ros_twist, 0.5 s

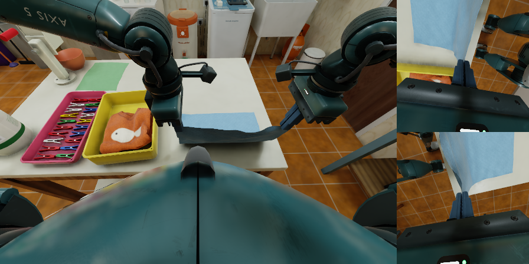R 340 -231 1053, 2 9 -100, 100 1 2, 2. L 335 51 1051, 1 -9 -100, -100 -2 -1, 2. Base. Head 0 55. Camera 101 0 1357, 57 0 -82, 0 -100 0

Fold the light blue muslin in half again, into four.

right_twist: {linear: {x: -0.036, y: -0.002, z: -0.029}, angular: {x: 0.00, y: 0.03, z: 0.00}}
right_gripper: {position: 0.000}
left_twist: {linear: {x: -0.036, y: 0.000, z: -0.031}, angular: {x: 0.00, y: 0.02, z: 0.00}}
left_gripper: {position: 0.000}
cmd_vel: {linear: {x: 0.000, y: 0.000}, angular: {z: 0.000}}
head: {pan: 0.00, tilt: 0.00}
